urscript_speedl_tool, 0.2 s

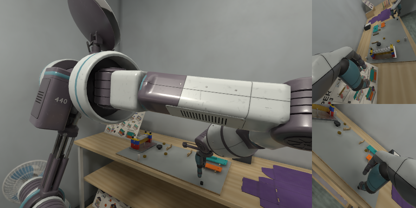R 259 477 802, 0 100 1, 33 -1 94, 15, tips 21 34 153, 23 83 155, 9 54 93. L -304 284 1403, 0 100 1, -100 0 4, 40, tips 22 -28 153, 30 -88 155, 6 -88 154. Camera 550, 1 14 99, 100 -4 0

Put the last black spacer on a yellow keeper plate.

speedl(in_tool([-0.052, -0.049, 0.059, -0.01, -0.01, -0.04]), a=5) # right
rq_move(224) # right
set_thumb([0.000, 0.000, 0.000]) # right
set_index([0.000, 0.000, 0.000]) # right
set_middle([0.000, 0.000, 0.000]) # right
speedl(in_tool([0.000, 0.001, 0.000, 0.00, 0.00, 0.00]), a=5) # left
rq_move(169) # left
set_thumb([0.000, 0.000, 0.000]) # left
set_index([0.000, 0.000, 0.000]) # left
set_middle([0.000, 0.000, 0.000]) # left
